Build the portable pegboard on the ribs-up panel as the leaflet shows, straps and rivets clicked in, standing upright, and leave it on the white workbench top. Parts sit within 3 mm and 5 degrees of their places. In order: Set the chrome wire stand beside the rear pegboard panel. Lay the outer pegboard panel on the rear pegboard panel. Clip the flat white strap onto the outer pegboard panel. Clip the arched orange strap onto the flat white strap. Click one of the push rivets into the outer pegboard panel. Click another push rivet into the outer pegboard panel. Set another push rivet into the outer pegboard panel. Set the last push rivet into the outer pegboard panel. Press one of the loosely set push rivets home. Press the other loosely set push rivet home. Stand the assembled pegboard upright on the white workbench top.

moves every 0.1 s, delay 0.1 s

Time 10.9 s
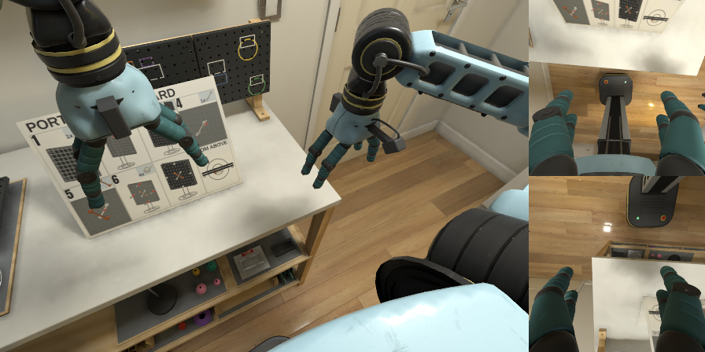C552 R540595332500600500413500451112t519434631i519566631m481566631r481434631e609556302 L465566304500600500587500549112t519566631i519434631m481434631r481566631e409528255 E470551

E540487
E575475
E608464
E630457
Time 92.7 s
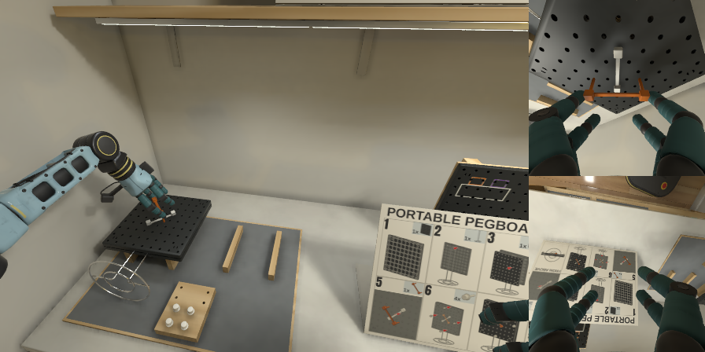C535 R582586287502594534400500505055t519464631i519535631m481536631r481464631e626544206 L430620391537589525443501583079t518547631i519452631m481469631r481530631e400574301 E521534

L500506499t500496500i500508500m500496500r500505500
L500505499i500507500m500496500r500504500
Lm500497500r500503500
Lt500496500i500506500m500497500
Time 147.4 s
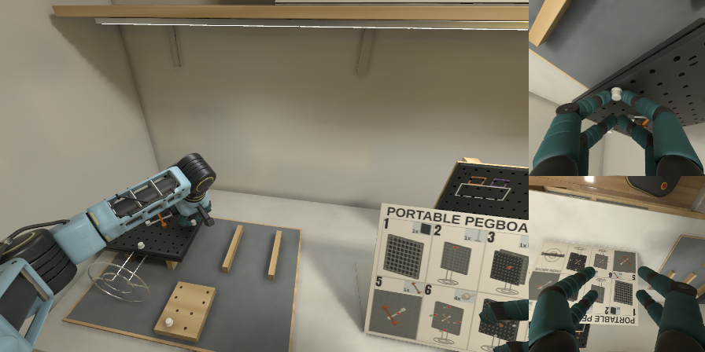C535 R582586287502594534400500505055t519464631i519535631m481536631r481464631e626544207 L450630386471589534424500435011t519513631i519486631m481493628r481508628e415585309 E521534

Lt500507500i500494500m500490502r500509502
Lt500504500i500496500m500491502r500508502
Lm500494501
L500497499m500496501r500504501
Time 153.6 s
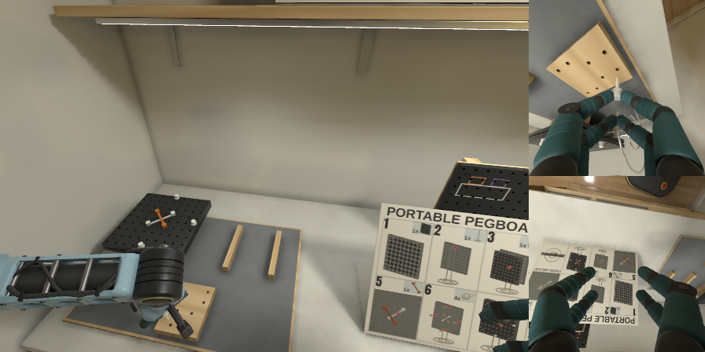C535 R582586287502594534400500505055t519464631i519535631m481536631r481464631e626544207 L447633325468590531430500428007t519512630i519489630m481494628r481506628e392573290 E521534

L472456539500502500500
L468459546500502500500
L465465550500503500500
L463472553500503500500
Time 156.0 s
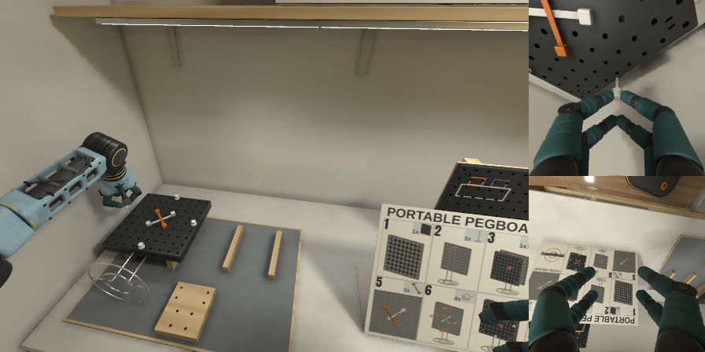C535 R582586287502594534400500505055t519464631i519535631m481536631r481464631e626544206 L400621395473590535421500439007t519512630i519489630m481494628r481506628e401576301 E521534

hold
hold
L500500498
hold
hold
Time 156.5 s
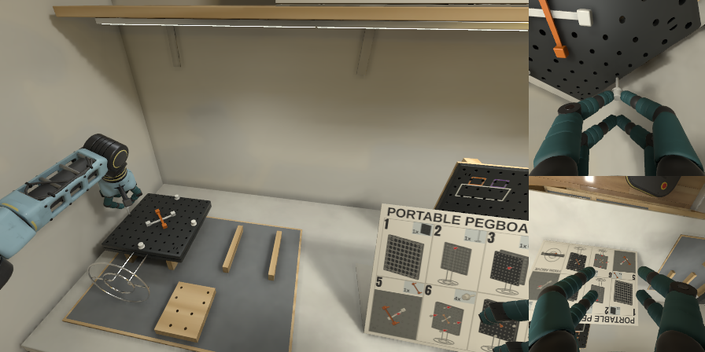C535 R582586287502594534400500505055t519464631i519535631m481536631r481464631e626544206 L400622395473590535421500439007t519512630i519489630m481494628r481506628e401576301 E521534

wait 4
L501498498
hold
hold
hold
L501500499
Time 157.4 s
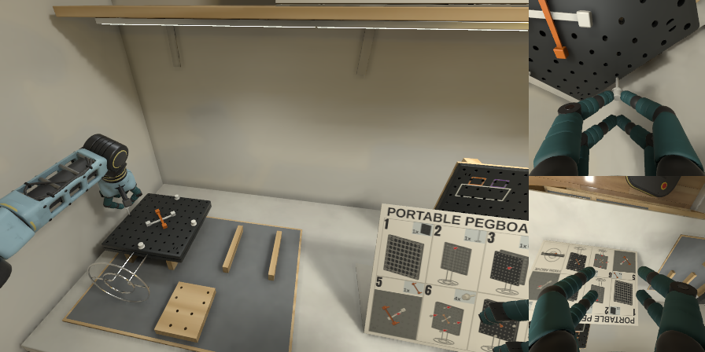C535 R582586287502594534400500505055t519464631i519535631m481536631r481464631e626544206 L400622395473590535421500439007t519512630i519489630m481494628r481506628e400576300 E521534

hold
L502501498
L502501498
L502501498
L501502498
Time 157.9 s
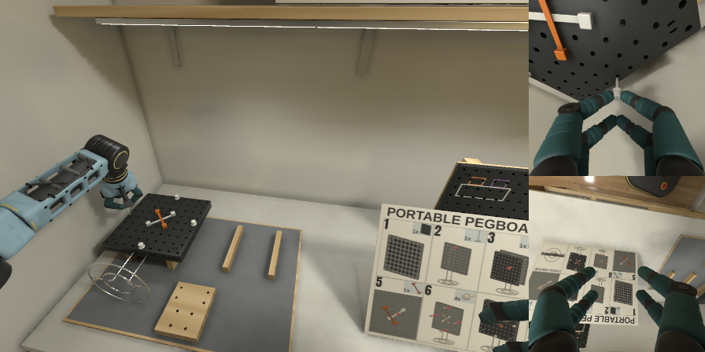C535 R582586287502594534400500505055t519464631i519535631m481536631r481464631e626544206 L400622395473590535421500439007t519512630i519489630m481494628r481506628e401576300 E521534

L501503498
L500504499
L500503499
L500502499
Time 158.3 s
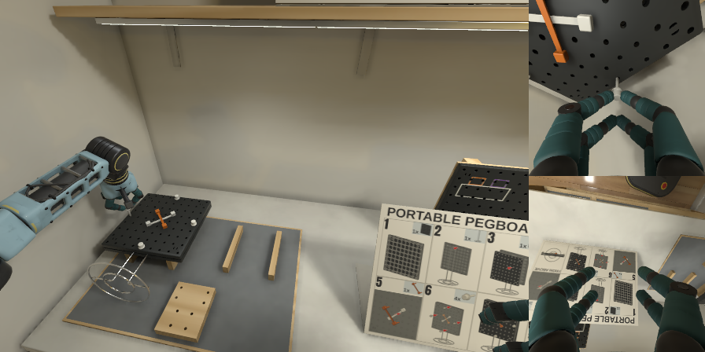C535 R582586287502594534400500505055t519464631i519535631m481536631r481464631e626544206 L401623395473590535421500439007t519512630i519489630m481494628r481506628e401576300 E521534

hold
hold
hold
L500501498
L500502498
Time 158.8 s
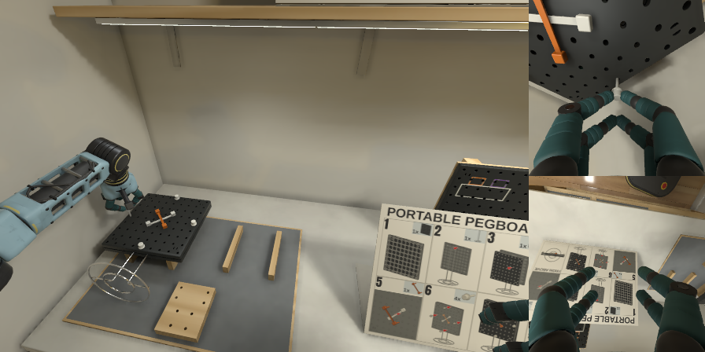C535 R582586287502594534400500505055t519464631i519535631m481536631r481464631e626544206 L401624395473590535421500439007t519512630i519489630m481494628r481506628e401577300 E521534

L500505498
L500506499
L501508499
L501508499
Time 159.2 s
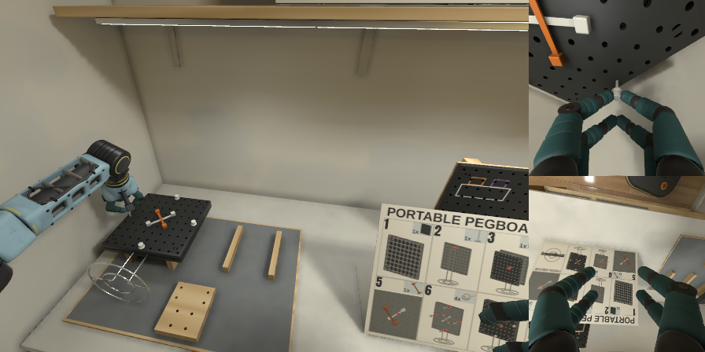C535 R582586287502594534400500505055t519464631i519535631m481536631r481464631e626544206 L400626395473590535421500439007t519512630i519489630m481494628r481506628e401577300 E521534

L501508499
L500508498
L500507499
L500505499
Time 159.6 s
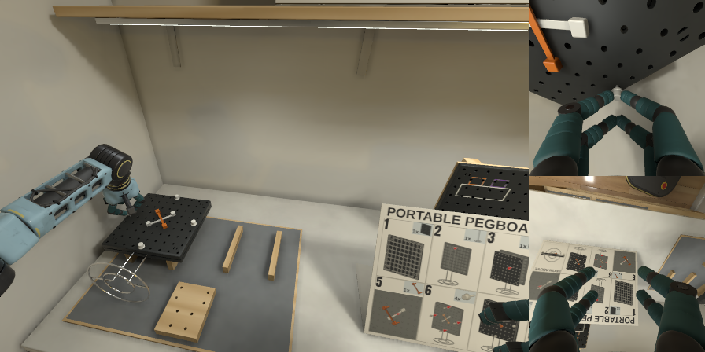C535 R582586287502594534400500505055t519464631i519535631m481536631r481464631e626544206 L401628395473590535421500439007t519512630i519489630m481494628r481506628e401578300 E521534

hold
hold
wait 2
Lt500495498i500509496m500506497r500494497
Lt500499500i500499500m500499500r500499500
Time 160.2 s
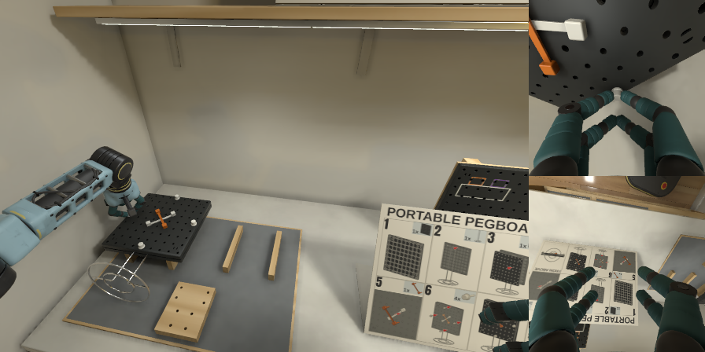C535 R582586287502594534400500505055t519464631i519535631m481536631r481464631e626544206 L401630395473590535421500439007t519512630i519489630m481494628r481506628e401578300 E521534

Lt500502500i500498500m500498500r500502500
Lt500504500i500496500m500496500r500504500
Lt500507500i500494500m500492501r500509501
Lt500507500i500494500m500491502r500510502
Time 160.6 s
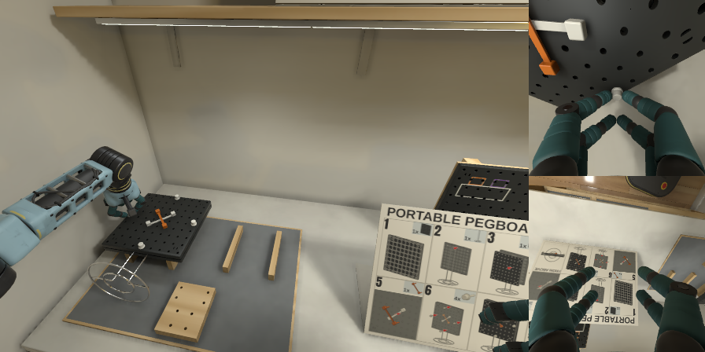C535 R582586287502594534400500505055t519464631i519535631m481536631r481464631e626544206 L400630395473590535421500439013t519515630i519485631m481491628r481509628e401578300 E521534

Lt500503500m500492502r500509502
Lt500501501m500494502
L500496498r500504501
L501491498500501500500
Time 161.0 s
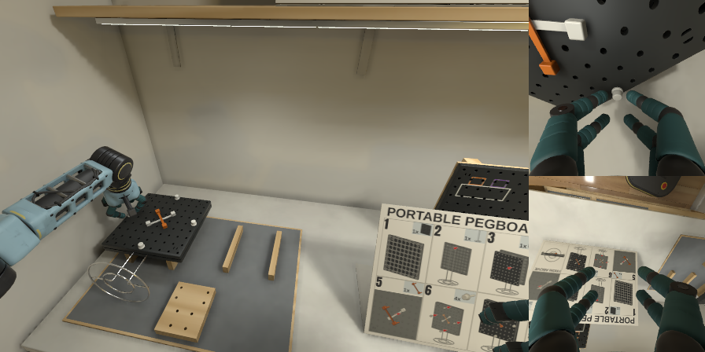C535 R582586287502594534400500505055t519464631i519535631m481536631r481464631e626544206 L400630395473590535421500439023t519520631i519480631m481482631r481518630e401578300 E521534

L502487498500504500500t500512500i500487500m500486500r500514500
L504485497500508500500t500520500i500480501m500479500r500521501
L506487497500514500500i500482500r500518500
L507491496500519500500i500489500
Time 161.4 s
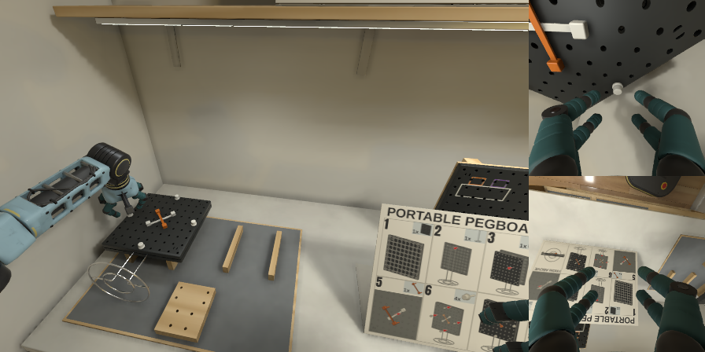C535 R582586287502594534400500505055t519464631i519535631m481536631r481464631e626544206 L401626395474590536418500442051t519535632i519467631m481467631r481533631e400577300 E521534

L508495495500523500500
L509497495500524500500
L509497495500525500500
L509497495500525500500
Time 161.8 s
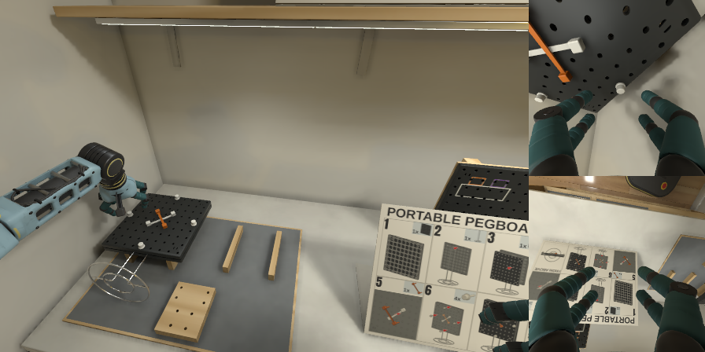C535 R582586287502594534400500505055t519464631i519535631m481536631r481464631e626544206 L404625394483590541407499463063t519540631i519460631m481460631r481540631e397575297 E521534

L509498495500526500500
L510497495500526500500
L509497495500526500500
L509497495500525500500
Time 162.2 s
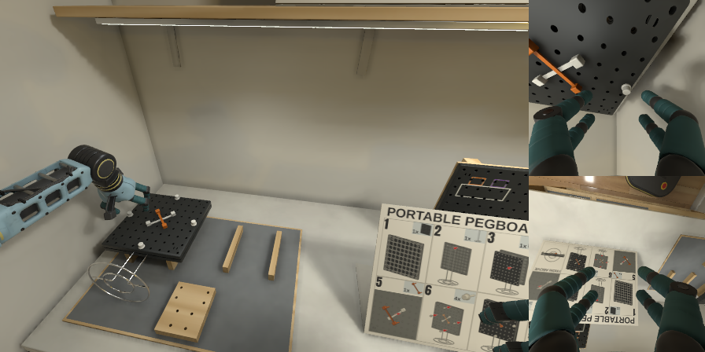C535 R582586287502594534400500505055t519464631i519535631m481536631r481464631e626544206 L407624393494590544401499489064t519540631i519460631m481460631r481540631e394572294 E521534

L509498495501525500500
L509498495500525500500
L510498496500526500500
L509497496500526500500
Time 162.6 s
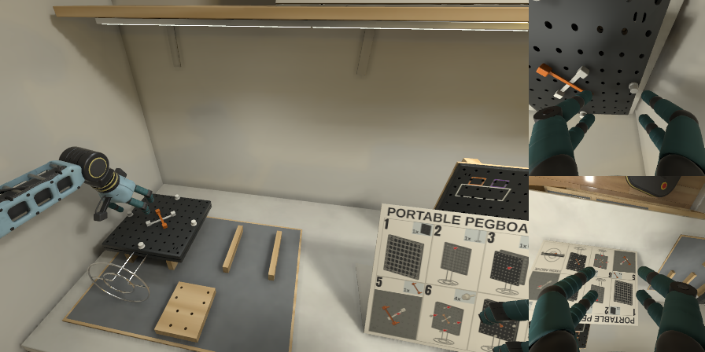C535 R582586287502594534400500505055t519464631i519535631m481536631r481464631e626544207 L410624392506590544401499515064t519540631i519460631m481460631r481540631e393570292 E521534

L509499496500525500500
L509500496500523500500
L507503496500519500500
L506506497500514500500
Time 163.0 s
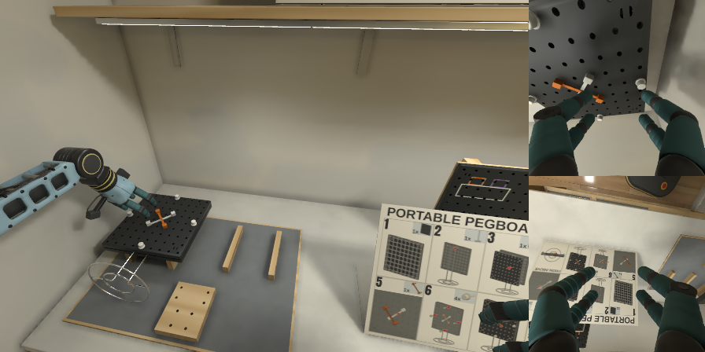C535 R582586287502594534400500505055t519464631i519535631m481536631r481464631e626544206 L413624391517590541408499540064t519540631i519460631m481460631r481540631e393571292 E521534

L503507497
L502506498
L501504498
L501505499
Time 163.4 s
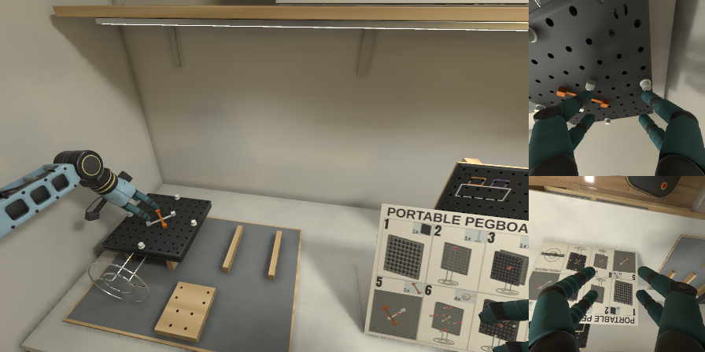C535 R582586287502594534400500505055t519464631i519535631m481536631r481464631e626544206 L414626391521590539413499549064t519540631i519460631m481460631r481540631e393572293 E521534

L500507499
L500511499
L500514499
L500516499
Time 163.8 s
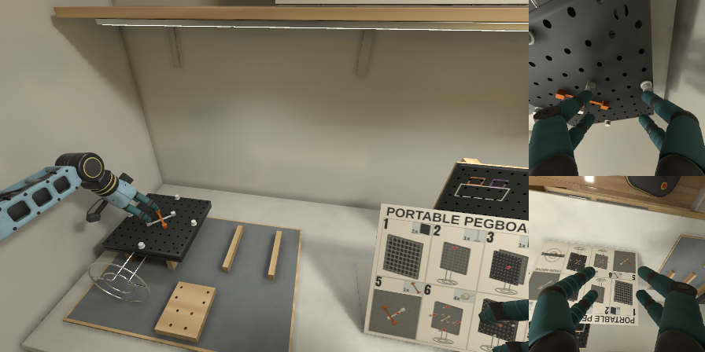C535 R582586287502594534400500505055t519464631i519535631m481536631r481464631e626544207 L414627391520589540413498549064t518540631i519460631m481460631r481540631e393572294 E521534

hold
L499516500t500499500
Li500498501
Lt501497500i500497501
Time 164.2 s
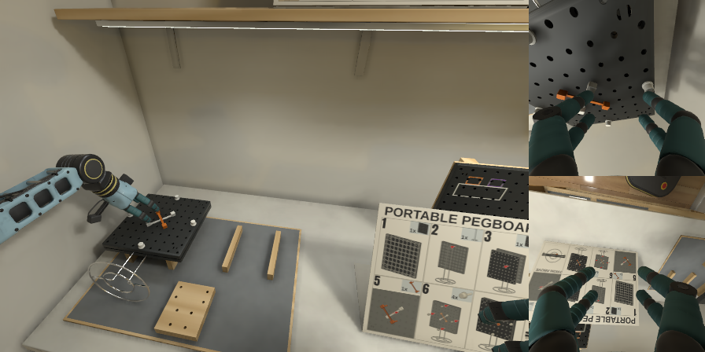C534 R582586287501594534400500505055t519464631i519535631m481536631r481464631e625544208 L413627392520589540412498548064t518542631i519462630m481460631r481540631e393573295 E521534

Lt501497501
hold
Lt501497501i500497501
Lt501497501i500496502
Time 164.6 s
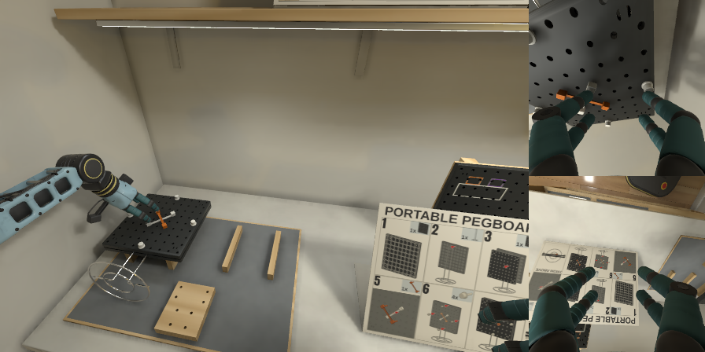C534 R582586287501594534400500505055t519464631i519535631m481536631r481464631e625544208 L413627392520589540412499548064t518541631i519461630m481460631r481540631e393573295 E521534

L499514500
L499511500
L499507500t501496501
L500502500i500496502
L500498500i500496501
L500496500t501497500i500496501
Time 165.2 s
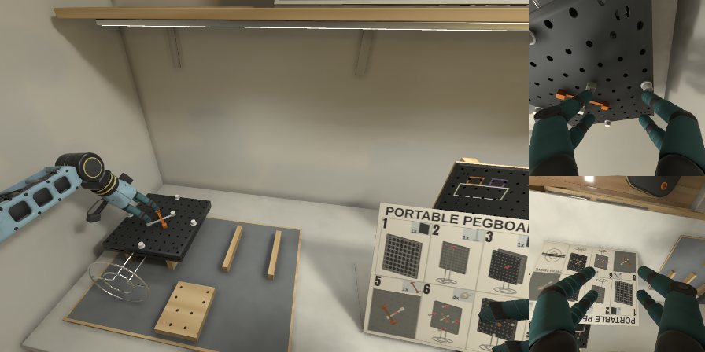C535 R582586287502594534400500505055t519464631i519535631m481536631r481464631e626544208 L413627391520590539412499548063t518540632i519460631m481460631r481540631e393573294 E521534

L502492499
L506488499
L517486498t500501499i500501499
L534488499500500499500t499502500i500502499e504500505
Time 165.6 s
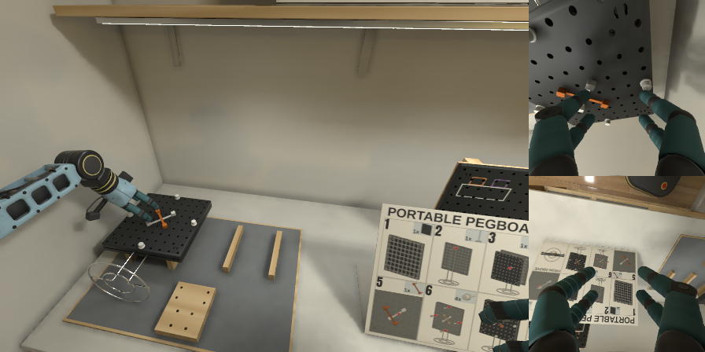C535 R583586287502594534400500505055t519464631i519535631m481536631r481464631e626544206 L414626390521590539413499549064t519537632i519457632m481460631r481540631e394572293 E521534

L550493499t499503500i500503499
L562497500
L566500500500500499500
L565503500500500499500
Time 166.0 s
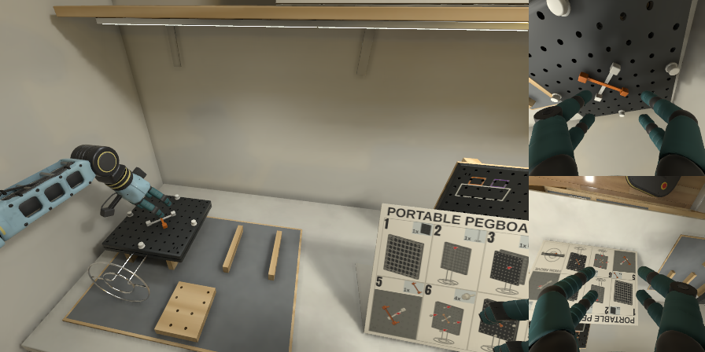C535 R583586287502594534400500505055t519464631i519535631m481536631r481464631e626544207 L426623391521590539413500549064t518540631i519460631m481460631r481540631e395573295 E521534

L555505499
L538508499
L522509499500500499500
L509510498
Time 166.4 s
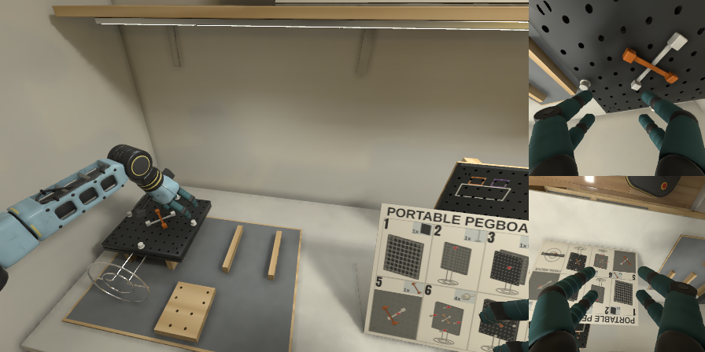C535 R582586287502594534400500505055t519464631i519535631m481536631r481464631e626544206 L444624391522590539413500548064t518540631i519460631m481460631r481540631e400578300 E521534

L504511498
L501512499
L500512499
L500514499
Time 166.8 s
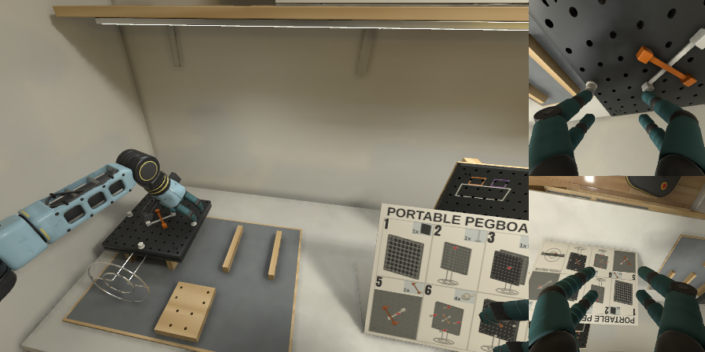C535 R582586287502594534400500505055t519464631i519535631m481536631r481464631e626544207 L446627391522590539412501548064t518541631i519460631m481460631r481540631e401579300 E521534

L500515500t501499500
Li500499500
hold
L498514501t502497501i500498500
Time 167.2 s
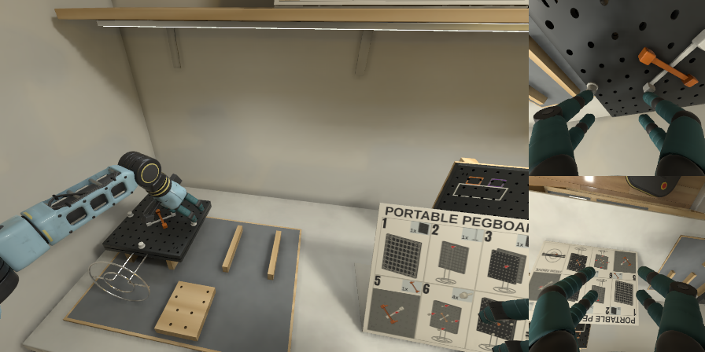C534 R582586287501594534400500505055t519464631i519535631m481536631r481464631e625544208 L446628392521589540412499548065t518542630i519461631m481460631r481540631e401580302 E521534

hold
Lt502496501i500498501
Li500498501
L499512501t502496501
L499510501i500498501
L499505500t503496501
L499500500i500498501
L499497500t502495501
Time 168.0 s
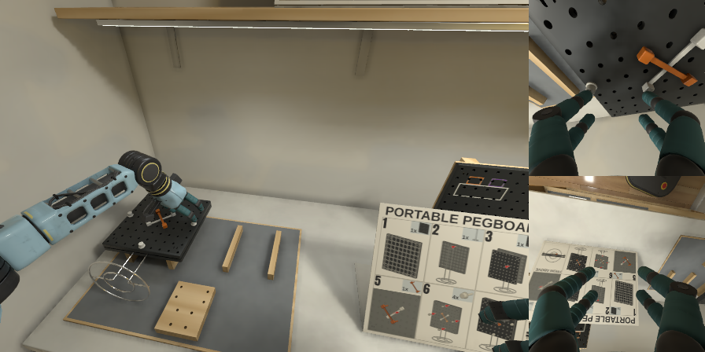C535 R582586287502594534400500505055t519464631i519535631m481536631r481464631e626544208 L446627392521590539413499549065t518541631i519460631m481460631r481540631e401580302 E521534

L499495499
L499491499
L500485498
L500475498t499501500i500501500
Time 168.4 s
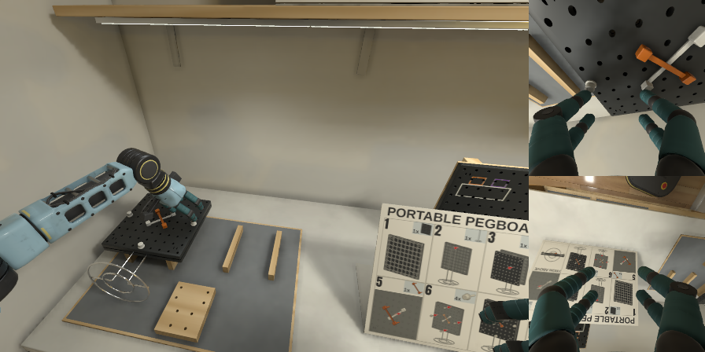C535 R583586287502594534400500505055t519464631i519535631m481536631r481464631e626544206 L446626391522590538413500549063t520537632i519458632m481460631r481540631e401579300 E521534

L501465498t499503499
L505459494t499503499i500502499
L512458487498498500500
L523463476496495500500i500501500
